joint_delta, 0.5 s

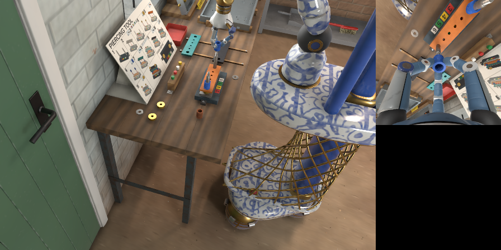R joints -6 21 -28 125 17 38 -44, 405 -112 951, 1 2 -100, 98 18 1, 20, tips 0 -17 146, 17 10 146, -15 8 146. Torso joints 574. Base. Camera 231 1048 1745, 15 -64 -75, -96 -29 5

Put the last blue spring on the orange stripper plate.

R538546533503545463455485t500511495i484490491m515492492 B500500500
